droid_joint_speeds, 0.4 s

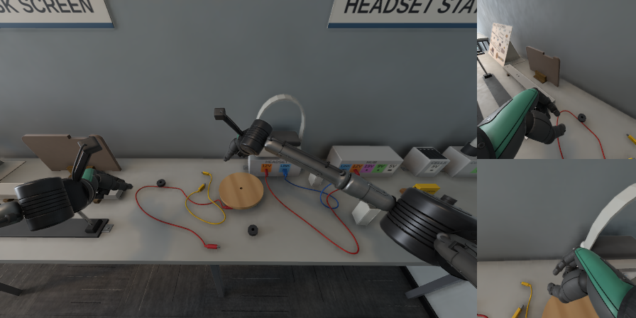R joints 65 23 -66 93 29 -69 96, 600 33 132, 15 51 -85, 93 -36 -5, 8, tips 15 30 125, 16 63 126, 6 44 74, -10 40 66, -21 39 60. L joints 69 91 -82 138 24 -66 139, 459 318 147, 52 -31 -80, -50 -86 0, 8, tips 15 -30 125, 15 -63 126, 6 -43 74, -10 -40 66, -22 -39 60. Torso joints 261. Base. Head 0 35. Camera 134 0 522, 75 0 -66, 0 -100 0

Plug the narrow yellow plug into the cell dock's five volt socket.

[-0.08, -0.36, -0.19, -0.59, -0.22, 0.49, -0.04, 0.92, 0.000, 0.000, 0.000, 0.000, 0.000, 0.000, 0.000, 0.000, 0.000, 0.000, 0.000, 0.000, 0.000, 0.000, 0.000, 0.00, 0.00, 0.00, 0.01, 0.00, -0.01, 0.00, 0.92, 0.000, 0.000, 0.000, 0.000, 0.000, 0.000, 0.000, 0.000, 0.000, 0.000, 0.000, 0.000, 0.000, 0.000, 0.000, -0.002, 0.000, 0.000, 0.000, 0.00, 0.00]
